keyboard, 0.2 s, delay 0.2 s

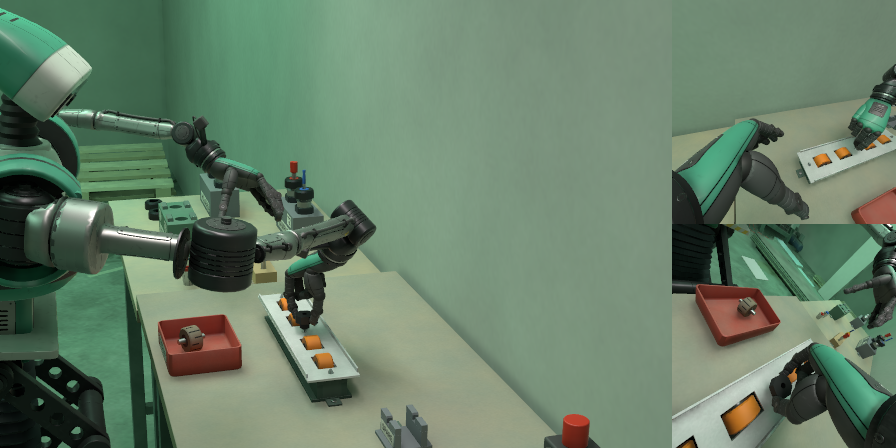R -53 717 1756, 0 100 0, -71 0 70, 15, tips 13 27 124, 16 69 125, 6 45 63, -11 43 56, -22 42 51. L -170 604 2014, 17 77 -62, -97 2 -24, 96, tips 15 12 123, 21 -105 124, 4 -106 126, -13 -107 122, -27 -101 104. Base. Camera 796, 0 30 96, 100 -1 0

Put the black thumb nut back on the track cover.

R> f1 e20 x15
